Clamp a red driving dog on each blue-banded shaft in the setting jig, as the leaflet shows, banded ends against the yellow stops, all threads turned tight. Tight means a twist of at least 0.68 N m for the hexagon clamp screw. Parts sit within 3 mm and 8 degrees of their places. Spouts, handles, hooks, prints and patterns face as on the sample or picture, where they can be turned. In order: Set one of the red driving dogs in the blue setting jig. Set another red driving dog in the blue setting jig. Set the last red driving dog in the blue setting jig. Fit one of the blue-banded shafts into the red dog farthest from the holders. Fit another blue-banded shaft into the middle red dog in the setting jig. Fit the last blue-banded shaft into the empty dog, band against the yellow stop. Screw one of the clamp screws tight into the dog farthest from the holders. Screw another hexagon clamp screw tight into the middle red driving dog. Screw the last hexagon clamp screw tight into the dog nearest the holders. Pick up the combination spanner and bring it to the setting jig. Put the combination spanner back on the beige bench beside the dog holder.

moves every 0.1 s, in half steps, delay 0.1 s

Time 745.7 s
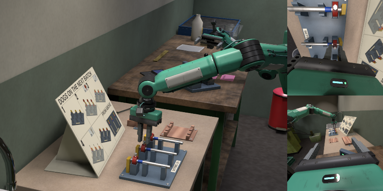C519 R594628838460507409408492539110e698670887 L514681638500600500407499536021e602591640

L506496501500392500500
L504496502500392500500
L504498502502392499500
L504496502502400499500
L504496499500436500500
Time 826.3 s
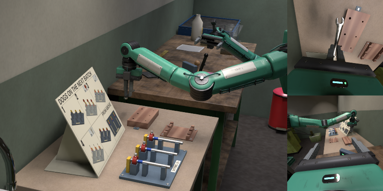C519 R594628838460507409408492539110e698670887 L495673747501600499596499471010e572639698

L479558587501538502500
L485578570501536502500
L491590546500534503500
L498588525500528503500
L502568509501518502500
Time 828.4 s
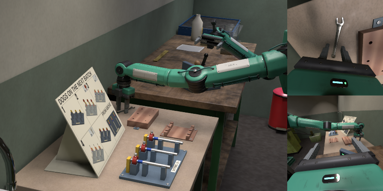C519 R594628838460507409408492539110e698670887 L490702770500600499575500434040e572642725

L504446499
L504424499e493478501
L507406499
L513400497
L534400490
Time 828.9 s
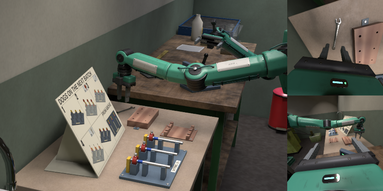C519 R594628838460507409408492539110e698670887 L490685770499600499575500434040e571638721

L555412485
L566432479
L564448481
L551466486
L535480492e501494476
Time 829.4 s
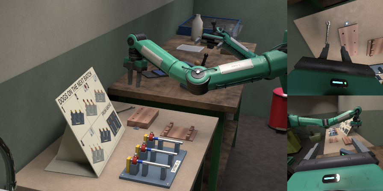C519 R594628838460507409408492539110e698670887 L503666765499600499575501434040e570637706

L519492498e498492491
L507496499499500498500e498494504
hold
hold
hold
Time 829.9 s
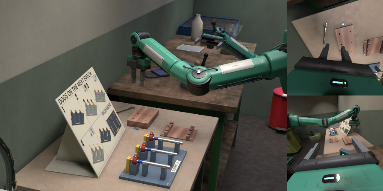C519 R594628838460507409408492539110e698670887 L506665765500600499575499434040e571637702

hold
hold
hold
hold
hold
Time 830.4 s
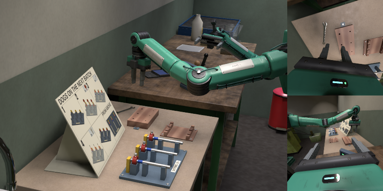C519 R594628838460507409408492539110e698670887 L506665765500600499575499434040e571637702

hold
hold
hold
hold
hold
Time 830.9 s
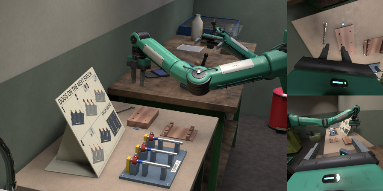C519 R594628838460507409408492539110e698670887 L506665765500600499575499434040e571637702

done
